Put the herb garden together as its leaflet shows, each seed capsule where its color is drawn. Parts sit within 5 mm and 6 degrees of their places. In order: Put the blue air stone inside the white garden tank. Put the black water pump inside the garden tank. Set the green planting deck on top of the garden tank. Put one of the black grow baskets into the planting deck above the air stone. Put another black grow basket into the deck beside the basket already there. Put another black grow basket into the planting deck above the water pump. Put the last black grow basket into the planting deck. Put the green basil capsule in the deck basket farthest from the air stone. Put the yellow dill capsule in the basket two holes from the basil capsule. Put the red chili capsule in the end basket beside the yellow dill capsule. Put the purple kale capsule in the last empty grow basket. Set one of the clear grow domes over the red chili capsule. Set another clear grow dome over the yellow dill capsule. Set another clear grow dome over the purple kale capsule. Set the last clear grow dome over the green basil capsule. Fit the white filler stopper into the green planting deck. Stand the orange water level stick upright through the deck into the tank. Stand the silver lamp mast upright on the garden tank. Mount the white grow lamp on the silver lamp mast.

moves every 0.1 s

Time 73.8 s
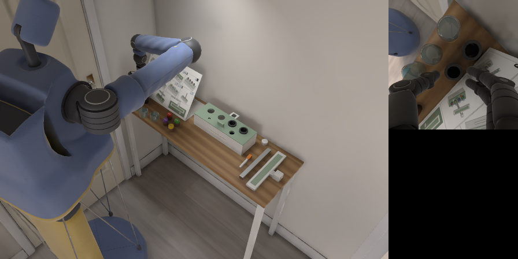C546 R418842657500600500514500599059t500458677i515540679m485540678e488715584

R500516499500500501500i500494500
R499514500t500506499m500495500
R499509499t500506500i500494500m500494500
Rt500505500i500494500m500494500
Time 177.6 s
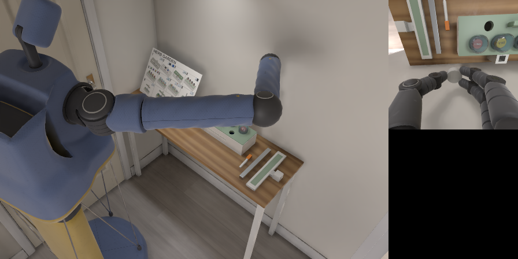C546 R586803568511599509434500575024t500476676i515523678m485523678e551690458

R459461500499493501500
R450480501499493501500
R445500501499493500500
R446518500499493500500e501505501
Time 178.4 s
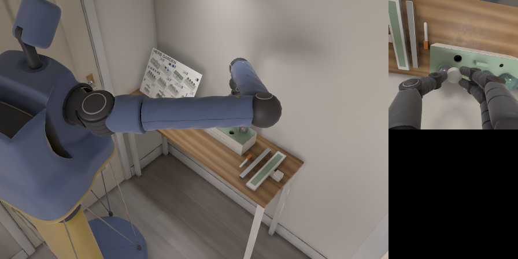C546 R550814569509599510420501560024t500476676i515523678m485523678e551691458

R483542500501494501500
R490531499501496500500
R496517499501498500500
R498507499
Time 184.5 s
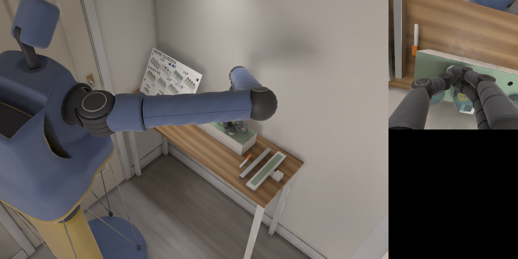C546 R547830569500600500417500556000t500498673i515504675m485505676e551696472

R499516498t500523486
Ri500481491
hold
hold
R499508498
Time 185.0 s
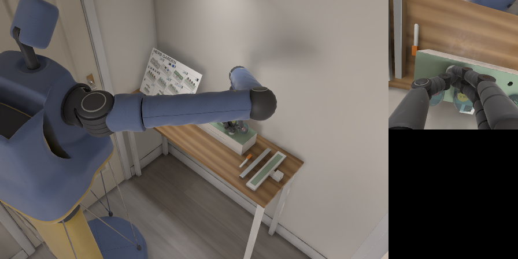C546 R547830569500600500417500556000t500498673i515504675m485505675e551696472

R499499498
R499491498500498500500e500494497
R500484497500495499500t500523486i500481491m500482491
R501479494500489499500t500511493i500492495m500492495
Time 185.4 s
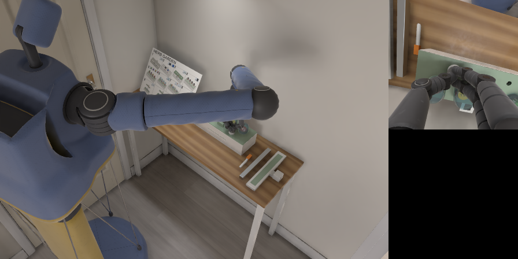C546 R548827569500600500415500553000t500498674i515505676m485505676e551694471

R504481489500484500500t500487500i500512500m500512500
R509484486500481500500t500475503i500523502m500523502
R512486484500481500500t500476503i500521502m500521502
R513489483500481500500t500477503i500521502m500520502
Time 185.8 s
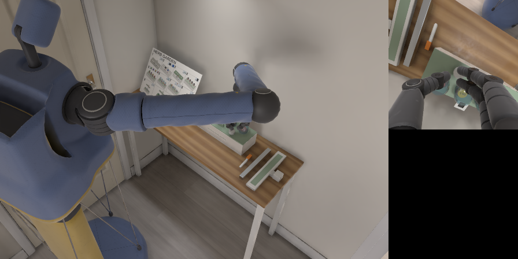C546 R551821564500600500404500530021t500478676i515522677m485522677e551692464

R514489483500481499500m500511501
R514490482500481499500e499496484
R515492481499481499500
R515494481500481500500
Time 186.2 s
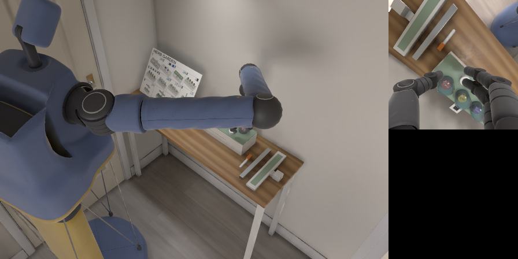C546 R558817556500600500400500502044t500466677i515533678m485532678e551690456

R515497480500481500500
R515502481500481500500
R514506483500481499500
R513511484500481499500
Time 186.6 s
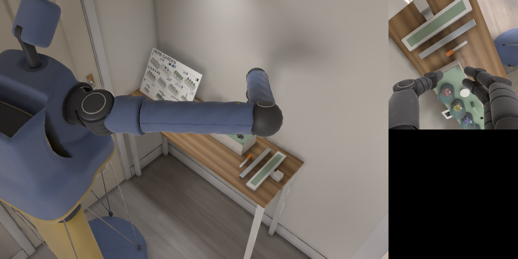C546 R565818548500600500403500474045t500466677i515533678m485532678e550692448

R511515486500481499500
R508520487499480499500e501513495
R506523490500481499500
R505527492500481500500
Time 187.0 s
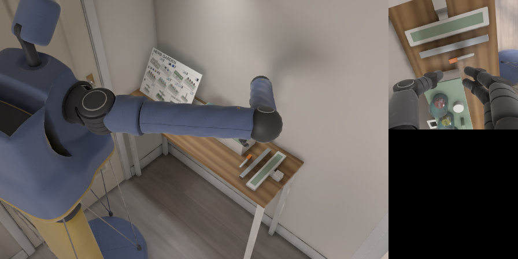C546 R569827543500600500415500448045t500466677i515533678m485532678e550696446

R503527495500481500500e501516504
R501524497500482499500
R500523497500484499500
R500515499501489500500
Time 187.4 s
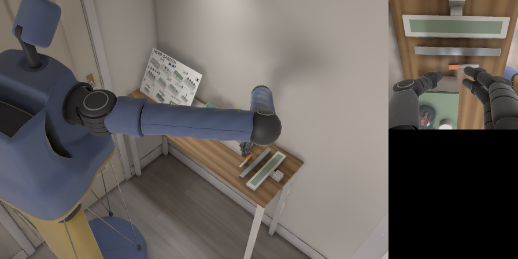C546 R570838542500600499431499428045t500466677i515533678m485532678e550701448

R499509499501494500500
R498503499500497499500
R498501500500498499500
hold
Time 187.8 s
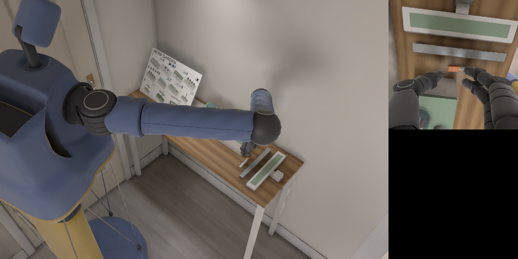C546 R570841541500600499436500423045t500466677i515533678m485532678e550701448

hold
hold
R498505500
R498513500501500500500
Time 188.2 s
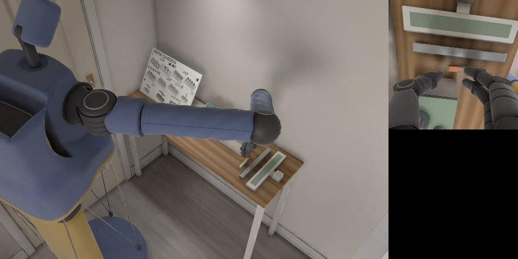C546 R570843542500600500436500423045t500466677i515533678m485532678e550702449

R499520500
R499523500t500504500i500496500m500496500e500516507
R499521500500500500500t500505500i500495500m500495500e500515507
R498517499t500505500m500495500e500513506
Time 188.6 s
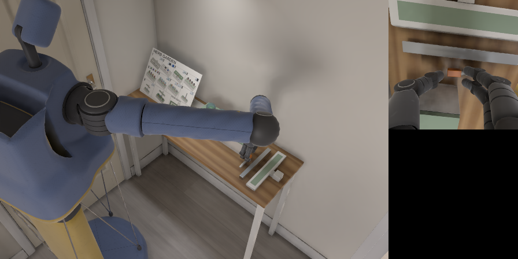C546 R570852542500600500436500423039t500469677i515531678m485530678e551707451

R499508500t500505500i500495500m500495500e500505505
Rt500505500i500495500m500495500e500503503
Rt500505500m500495500
Rt500500499i500495500m500495500
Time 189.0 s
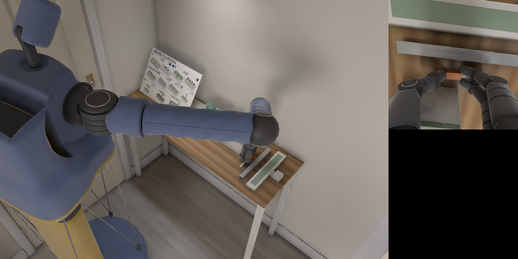C546 R570855542500600500436500423030t500473677i515526678m485525678e551708452

Rt500501500i500499500m500499500
Rt500505498i500497499m500497498
R498498499t500511497i500496498m500495498
R497494498500501500500t500512497i500494498m500493498
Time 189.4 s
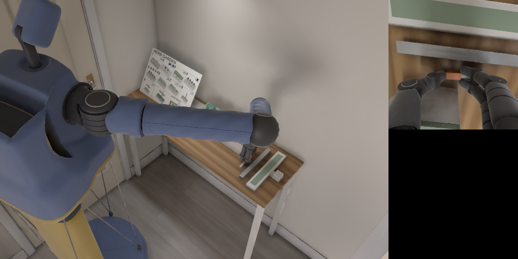C546 R570854542500600500436500423028t500474676i515525678m485524678e551708452

R494490496500503500500t500511497i500493498
R483490489500508500500m500492498
R471493482500513500500t500509497
R465498478500515500500
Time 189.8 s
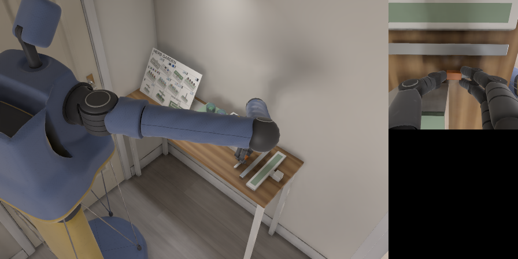C546 R562851537500600500426500433028t500475676i515525678m485524678e550707445

R468502480500514500500
R479506488500510501500
R490507495500505501500
R497504499
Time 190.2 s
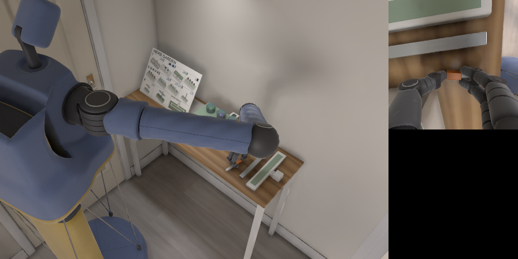C546 R555854532500600500419500442028t500475676i515525678m485524678e549709440

hold
R499498500
hold
Rt500507498i500494498m500494498
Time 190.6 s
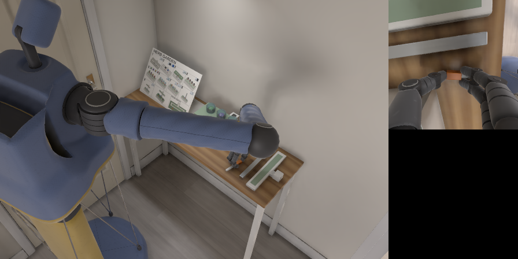C546 R555854532500600500419500442028t500475676i515525678m485524678e549709440

Rt500502499i500498499m500498499
Rt500499500i500501500m500501500
Rt500498500i500502500m500502500
Rt500497500i500504500m500504500
Rt500496500i500505500m500505500
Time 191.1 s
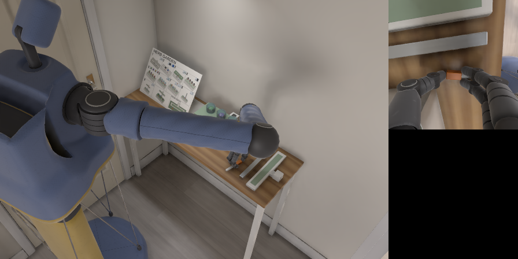C546 R555854532500600500419500442033t500472677i515528678m485527678e549709440

Rt500493500i500508500m500508500
Ri500508500m500508500
hold
Rm500502500
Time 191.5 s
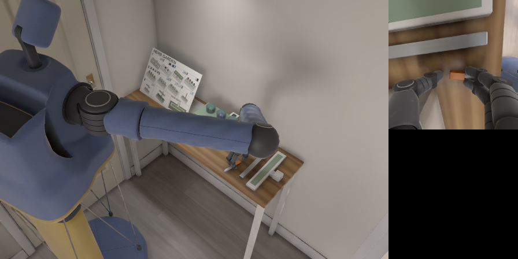C546 R555854532500600500419500442048t500466677i515536678m485535678e549709440

Ri500499500m500499500
Rm500498500
hold
hold
R498497500
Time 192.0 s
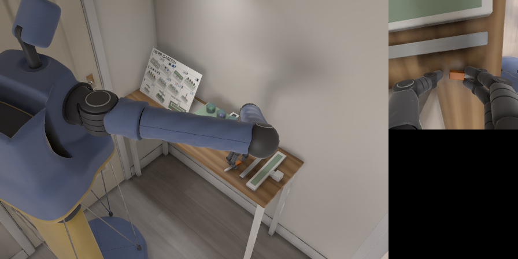C546 R555854532500600500419500442046t500465677i515535678m485534678e549709440

R498491500
R499485500t500504500i500496500m500496500
R499481499500502500500t500505500m500495500e500493497
R499479499500503500500t500505500i500495500m500495500
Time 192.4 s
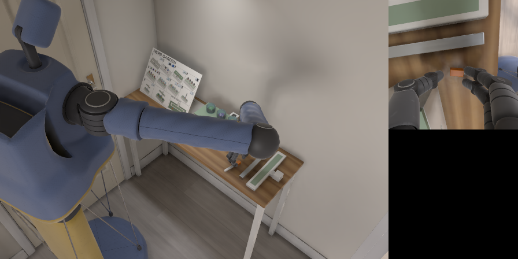C546 R555850532500600500418500443041t500468677i515532678m485531678e549707439

R500471500500505500500t500505500i500496500m500495500
R500464500500507500500i500496500
R500468500499507500500i500496500
R500477501499507500500t500503499i500498500m500498499
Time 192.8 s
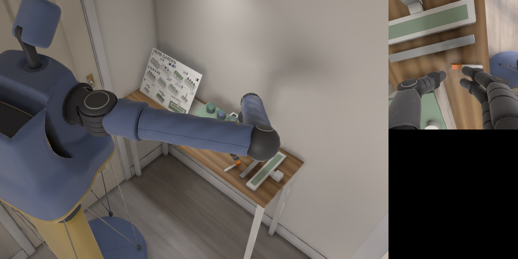C546 R555837533500600501413500450032t500473677i515528678m485526678e548705434

R499489500499513500500t500501500i500498500m500499500
R499495500500522500500t500499500
R498498500500532500500t500499500
R498499499500539501500t500499500e501499502
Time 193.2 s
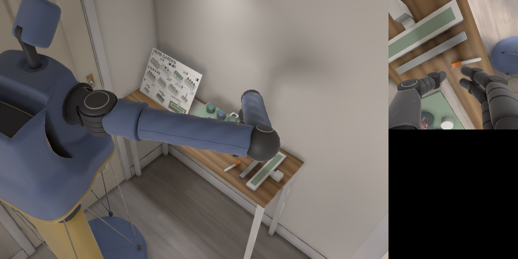C546 R555835533500600500402500478030t500473676i515526678m485526678e548705433

R498499499500542501500
R499498500500542500500
R498499499500543500500
R499498500500542500500
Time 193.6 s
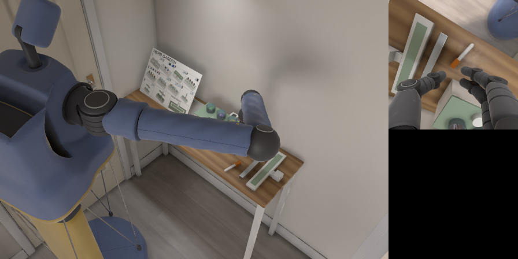C546 R555835533500600500408500539030t500473676i515526678m485525678e548705433

R499498500500536501500
R499499500500528501500
R499502500500518500500
R498506499500510500500
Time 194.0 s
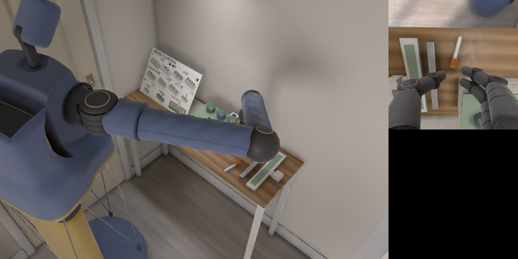C546 R555836533500600500432500573030t500473676i515526678m485525678e548706433

R498509500500508500500
R499511500500508500500e501502505
R499509500500507500500e501500504
R499505499500504499500
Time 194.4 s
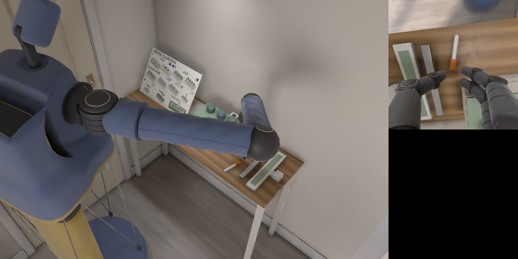C546 R555840533499600500441500580030t500473676i515526678m485525678e548706435

R499501500500502499500
hold
hold
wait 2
R496501497500502500500
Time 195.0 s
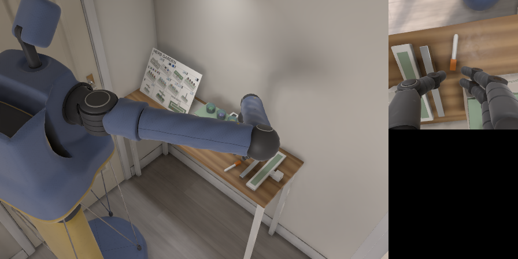C546 R555841533500600500442500581030t500473676i515526678m485525678e548706436

R494505495500504500500
R494512495500504500500
R497518497
R498522499
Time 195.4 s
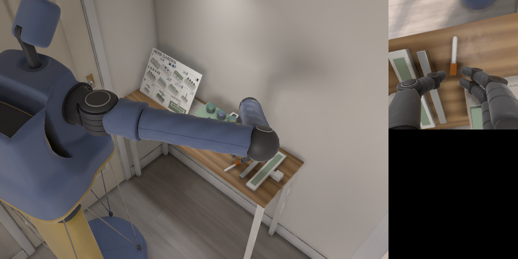C546 R554846531500600500446500584030t500473676i515526678m485525678e548708436

R499521500t500503500i500497500m500496500
R498518500t500504500i500496500m500495500
R499513500t500504500m500495500
R498506499t500504500i500496500m500495500
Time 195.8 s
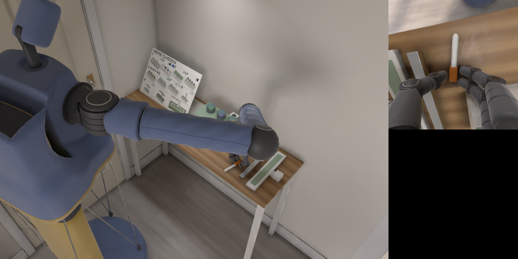C546 R554855532500600500446500584023t500476676i515523678m485521678e549711439

Rt500504500i500496500m500495500
R499499500t500504500i500496500m500495500
Rt500504500i500496500m500495500
Rt500499500i500496500m500499500
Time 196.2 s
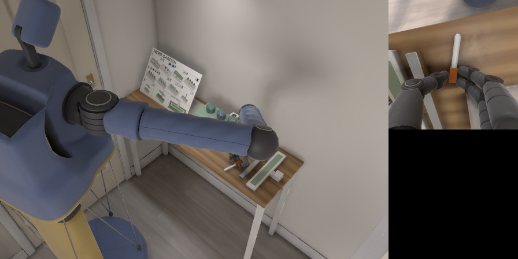C546 R554855531500600500446500584016t500480676i515519678m485517678e549711439

Rt500501500i500501500
R499498500t500504498i500498499m500497498
R498492499501500499500t500508497i500496498m500494498
R497485500503500498500t500510496i500493497m500492497
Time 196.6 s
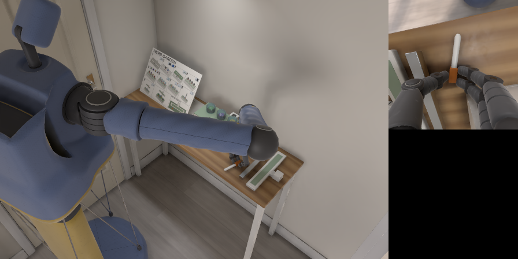C546 R554855532500600500446500584015t500480676i515519678m485516678e548711439

R493477502508499495500t500509497i500493498
R488472504512498493500
R483470507516497493500
R480471512518497494500
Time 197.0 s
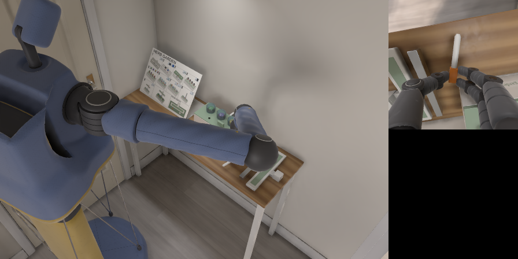C546 R550844534509598516443492582014t500481676i515518678m485516678e545708424

R479474516518497496500
R478476519519497498500
R478477521519496499500
R477478522520496500500
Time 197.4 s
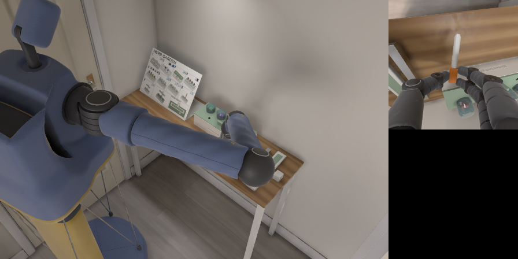C546 R541834542512591540439475575014t500481676i515518678m485516678e539707410

R477479524520496500500
R477479525520496499500
R477479527520496498500
R478480529520497497500
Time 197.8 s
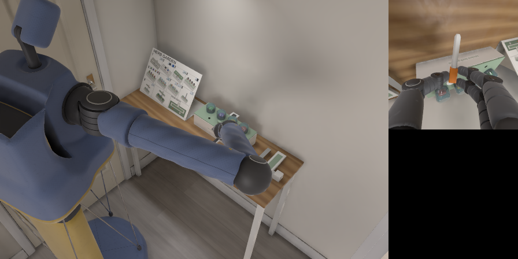C546 R533826554511576564435457563014t500481676i515518678m485516678e536707403

R478482530519498495500
R480483530518499492500
R481485529517500490500
R482486528516502488500
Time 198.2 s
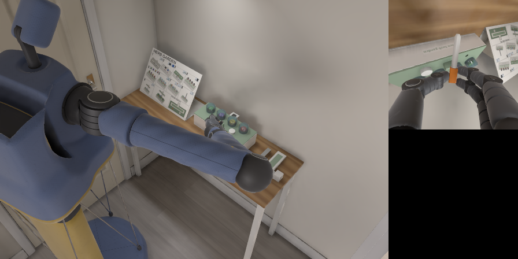C546 R525818567517557580429451550013t500481676i515518678m485516678e539709408

R483488527514503486500e516516544
R484489526512505484500e517520554
R487489526511506483500e516526562
R487492524509507483500e512535564
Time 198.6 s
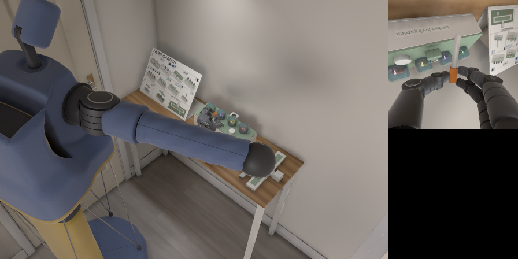C546 R520813578532539587422459547013t500481676i515518678m485516678e545717428

R489493522507508483500
R489494521506509482500
R489496520504510482500
R490497518503510483500
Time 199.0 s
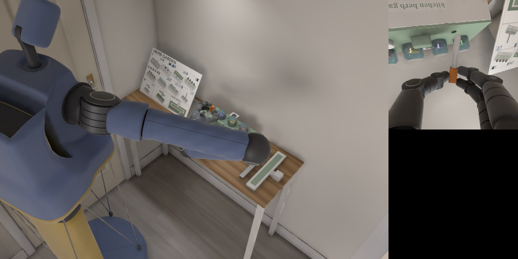C546 R517810587548524584419475553013t500481676i515518678m485516678e547734454

R491499514502508488500e486553533
R493500509502505492500e485546505
R496499503502504494500e485541489
R497498502501504494500e485537487
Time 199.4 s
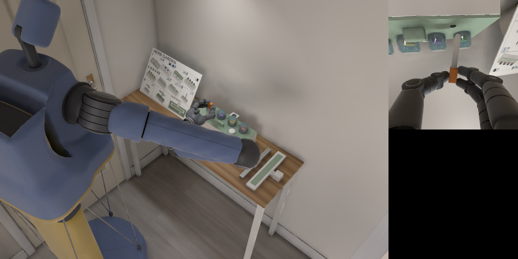C546 R515810592557516580421484559013t500481676i515518678m485516678e542753460

R496499505501503494500e484535488
R496499506501503495500e484534488
R498500504500504495500e482535486
R498500504500504493500e478538486
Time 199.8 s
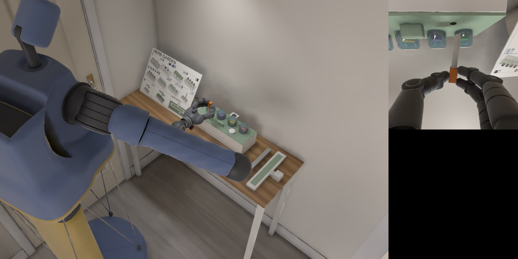C546 R515810594562512578423490563013t500481676i515518678m485516678e535768456

R498500504500505492500e474542488
R497501504500505492500e472543490
R497501502500504494500e477533492
R498501501500503495500e484521495
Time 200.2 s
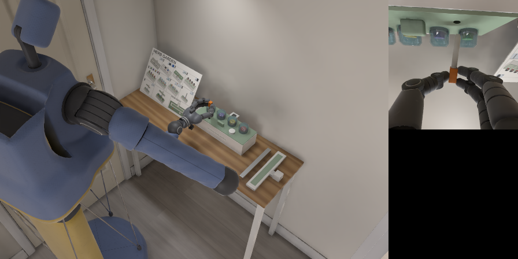C546 R514810595568506573427498568013t500481676i515518678m485516678e524785452

R498500500e490512496
R498500500e492508494
Re494506493
Re495504493
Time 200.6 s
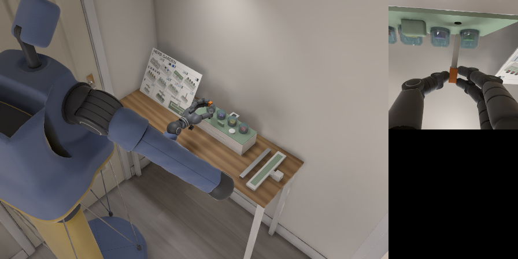C546 R514811595569504572428499569013t500481676i515518678m485516678e520790450

Re497502494
R499498499500500499500
hold
hold
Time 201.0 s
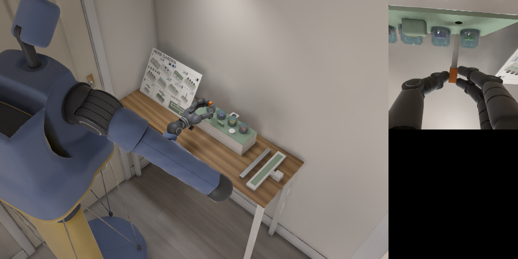C546 R515811595569504572428500569013t500481676i515518678m485516678e519791449

hold
hold
R497503501499500498500
R496509502498500496500e491510497
R496517501e485516491
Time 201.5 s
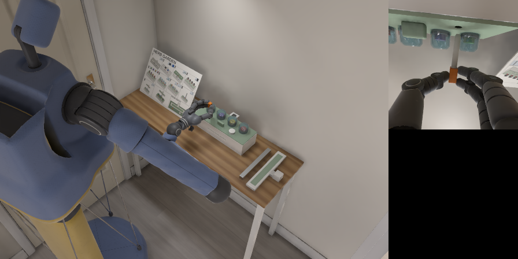C546 R514814596569503572428504569013t500481676i515518678m485516678e517793448

R497522500499500498500e482518487
R498523500e481517486
R499524499e481516486
R499524499e480516486
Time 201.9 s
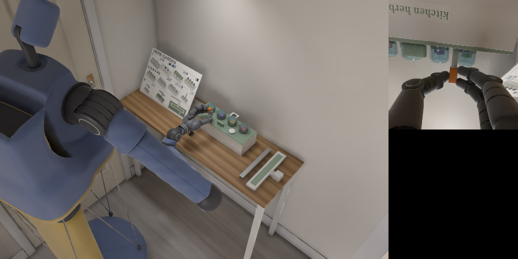C546 R514824596569502572428505569013t500481676i515518678m485516678e509801444

R498523499e480516487
R498518500e484513490
R499511500e489508492
R499505500
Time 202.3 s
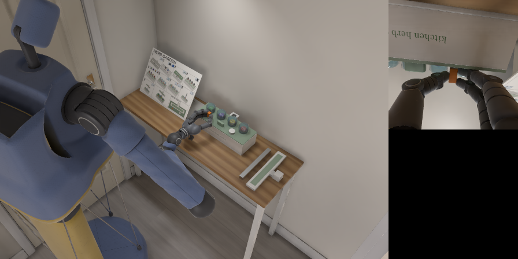C546 R514831596569502572428505569013t500481676i515518678m485516678e501807440

hold
hold
Rt500504499i500496499m500496499
Rt500499500i500499500m500499500
Rt500499500i500502500m500502500
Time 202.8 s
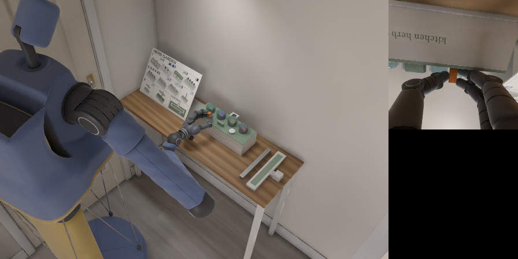C546 R514831596569502572428504569015t500480676i515518678m485516678e501807439

Rt500497500i500503500m500503500
Rt500497500i500505500m500504500
Rt500494500i500507500m500507500
Ri500508500
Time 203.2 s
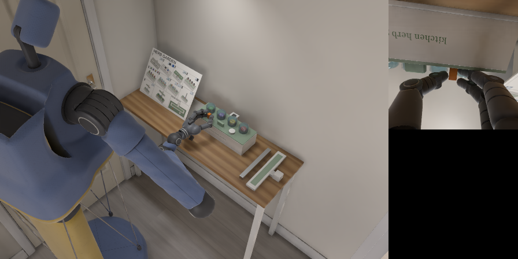C546 R514831596569502572428504569022t500476676i515520677m485520678e501807439

Rt500497500i500508501m500505500
Ri500507501
Ri500506501
hold
